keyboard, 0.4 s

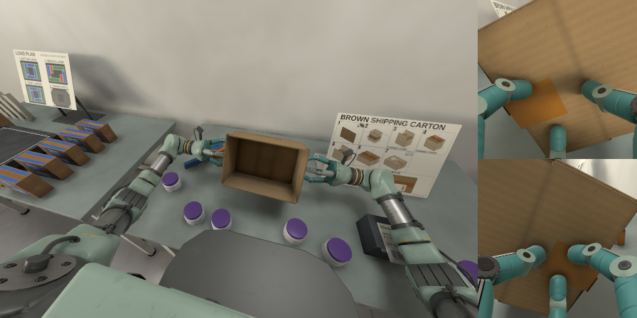R 231 432 382, -97 1 26, 21 63 75, 28, tips 0 -22 147, 19 10 147, -19 12 147. L -38 431 449, 97 0 -25, -19 -63 -75, 57, tips 0 36 146, 31 -18 147, -32 -18 147. Base. Head 14 45. Camera 591, 0 71 70, 100 0 0

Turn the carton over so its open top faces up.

R> d2 f33 s2 k27 e2 j3 z7 index 0 1 0 middle 0 -2 -1 L> a3 f33 s1 k25 q1 j11 x1 middle 1 0 0
